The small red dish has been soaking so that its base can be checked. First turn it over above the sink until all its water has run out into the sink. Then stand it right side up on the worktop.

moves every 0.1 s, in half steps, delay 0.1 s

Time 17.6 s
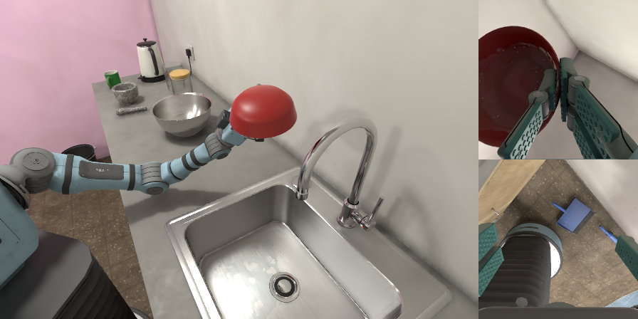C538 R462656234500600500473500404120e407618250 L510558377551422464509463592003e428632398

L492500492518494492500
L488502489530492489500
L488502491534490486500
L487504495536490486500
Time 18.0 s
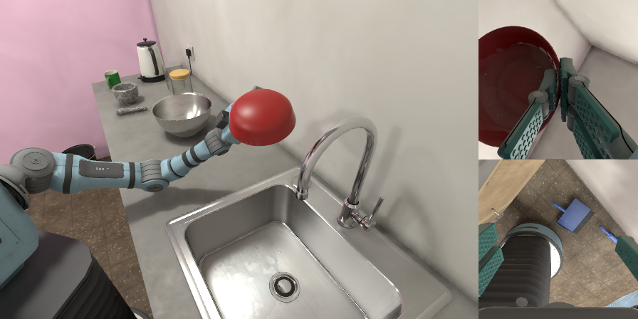C538 R462656234500600500473500404120e407618250 L508558376548425455503450586003e427631400

L486506497536490486500
L487506501536490486500
L487508503536490486500
L486510505536492488500
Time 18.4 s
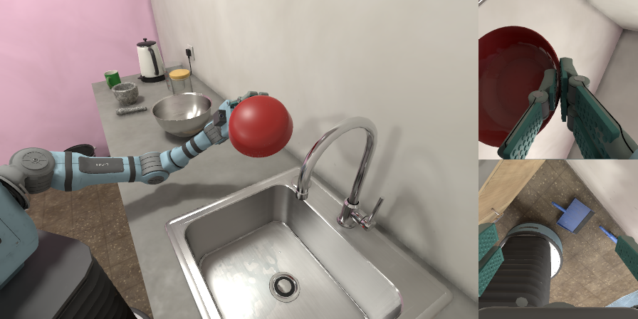C538 R462656234500600500473500404120e407618249 L506560375545434440491429570003e427627405

L488510507537492491500
L489512510537492491500
L489514512537492491500
L488516514537492491500
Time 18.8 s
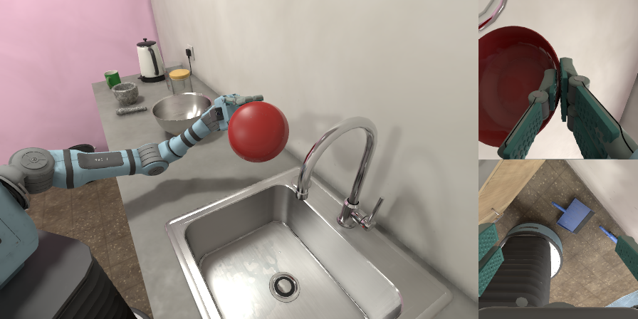C538 R462656234500600500473500404120e407618249 L503562377545449427482414548003e426622410

L490518514539492491500
L492520517537492493500
L493522519537492493500
L493524521539492493500
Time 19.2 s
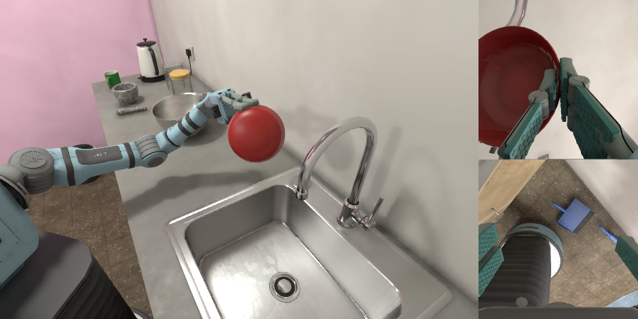C538 R462656234500600500473500404120e407618249 L501567380548468418474406522003e425618414

L492526523539492493500
L492526523538494495500
L494528523538494495500
L496530526540494495500
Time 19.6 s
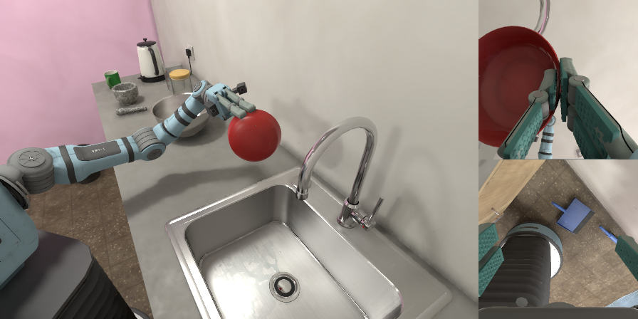C538 R462656234500600500473500404120e407618249 L500572385551489415470405495003e423613417

L497534528540492495500
L495536528540494497500
L495536530540494497500
L496538532540494497500
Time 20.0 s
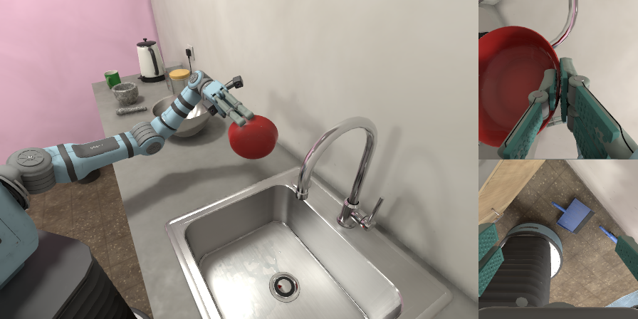C538 R462656234500600500473500404120e407618250 L499580391555511417468411467003e423609419

L499540531538494497500
L499542531539494499500
L498542533539494499500
L500542533539496499500
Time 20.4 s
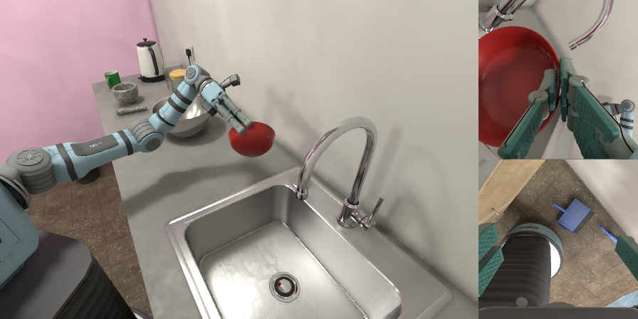C538 R462656234500600500473500404120e407618250 L499588398559533426469425442003e422607420

L500544533539496499500
L500546533539494499500
L498548533539494499500
L498550534541496500500
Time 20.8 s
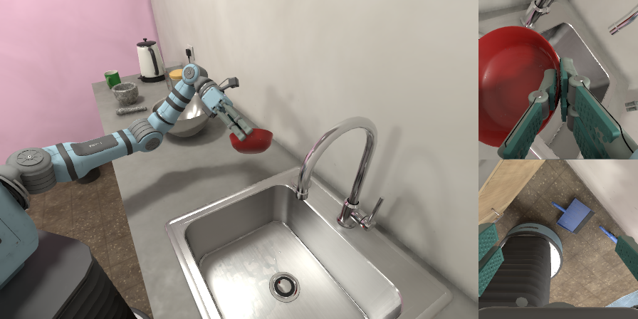C538 R462656234500600500473500404120e407618250 L499598405562551440471444422003e421607421

L500550533539498501500
L502552533539496501500
L501552531539496501500
L500552533541496502500
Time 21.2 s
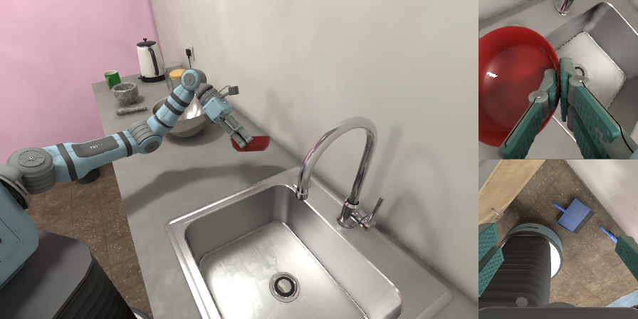C538 R462656234500600500473500404120e407618250 L499609412563566459474468409003e420609422

L500552533541498502500
L501550531539498501500
L499552529539496501500
L500552527539496501500
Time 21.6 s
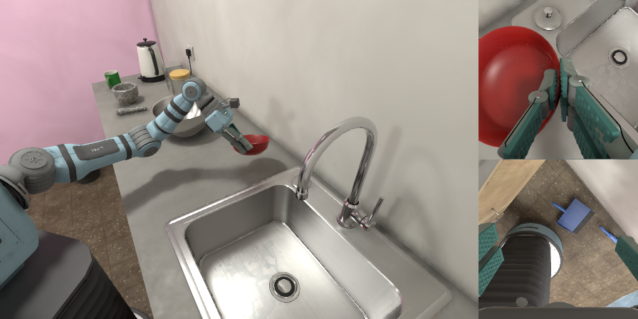C538 R462656234500600500473500404120e407618249 L499620419562576480476495403003e418614423

L500552527538498503500
L500554527534500502500
L500556527526498502500
L499554522516498502500
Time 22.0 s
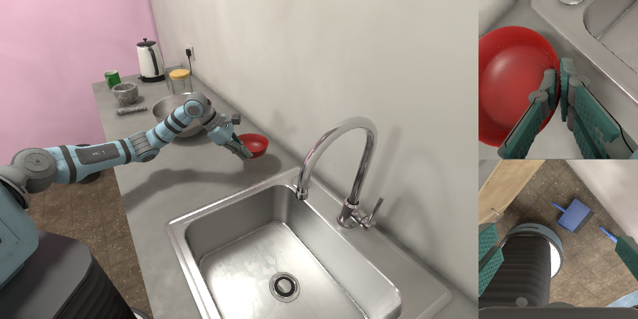C538 R462656234500600500473500404120e407618250 L499631424561579502477520405003e415619423

L499546514
L499530506502500500500
L498512501
hold
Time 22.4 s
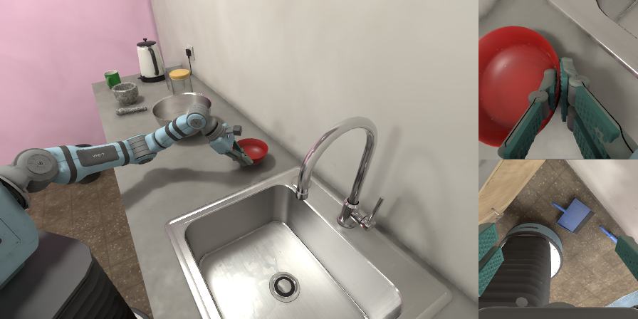C538 R462656234500600500473500404120e407618249 L499639427561579506477524406003e412623425

hold
hold
hold
L500500500
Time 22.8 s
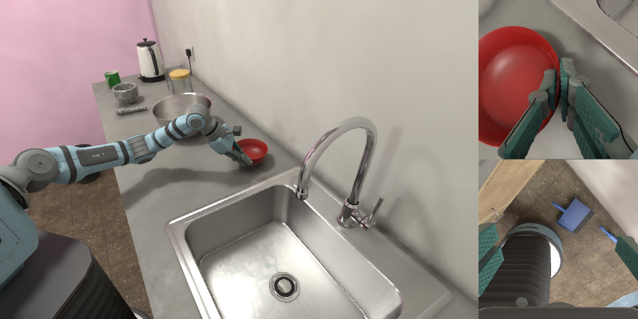C538 R462656234500600500473500404120e407618250 L499639427561579506477524406003e412623425

L500504500
L500508500
L500510500
L498510500
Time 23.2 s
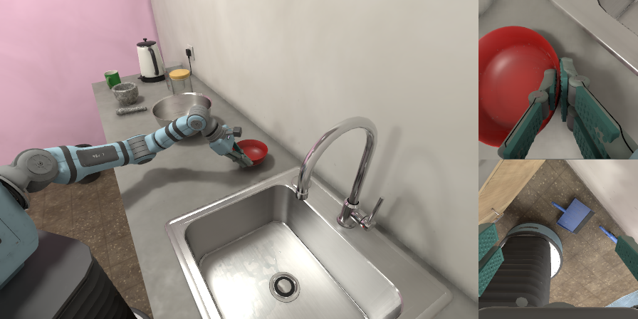C538 R462656234500600500473500404120e407618250 L499641427561579506477524406003e411623425

L498510500
L500508500
L500510500
L500510500
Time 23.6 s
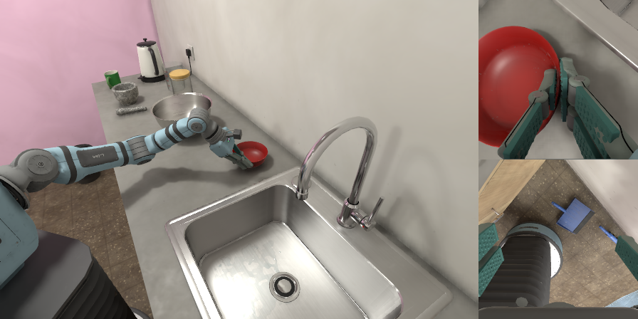C538 R462656234500600500473500404120e407618250 L499643427561579506477524406003e411624425

L500498500
L500498500
hold
hold
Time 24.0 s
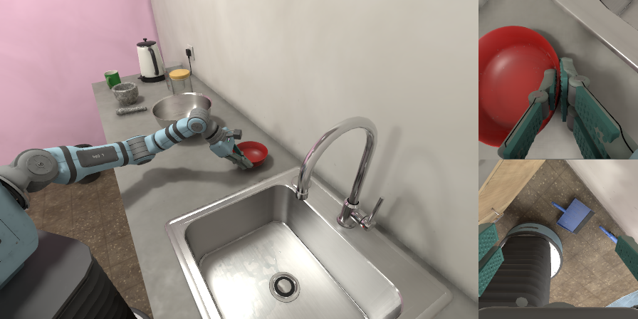C538 R462656234500600500473500404120e407618250 L499643427560579506477524406003e411624425

hold
hold
L498500500500500500540
hold
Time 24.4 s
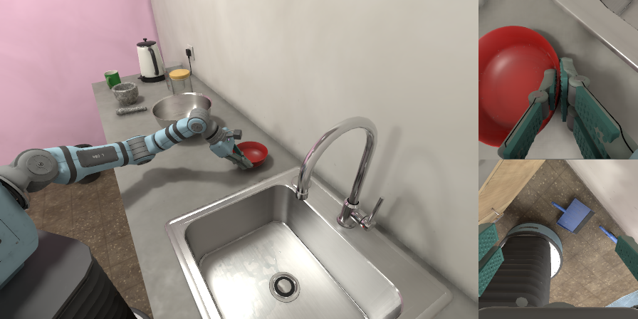C538 R462656234500600500473500404120e407618250 L499643427561579506477524406004e411624425

hold
L500498500
hold
hold
